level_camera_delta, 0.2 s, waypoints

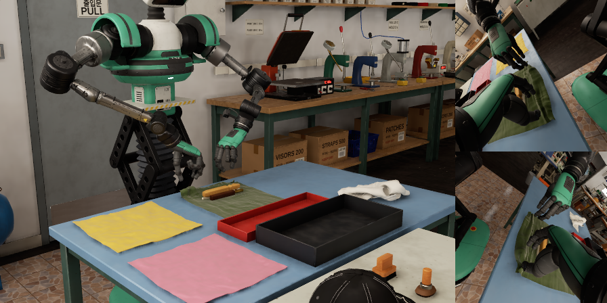R -138 487 1681, 0 100 1, 84 0 54, 36, tips 15 21 125, 23 72 125, 6 73 125, -10 40 66, -22 39 60. L -8 484 1789, -1 100 1, 70 0 72, 36, tips 15 -21 125, 24 -72 125, 6 -73 126, -10 -40 66, -21 -39 59. Base. Camera 555, 0 23 97, 100 1 0

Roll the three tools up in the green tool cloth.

R501501501500483500501t500500500i500500500m500500500r500500500l500500499 L499500501499508500501t500500500i500500500m500500500r500500501l499500499
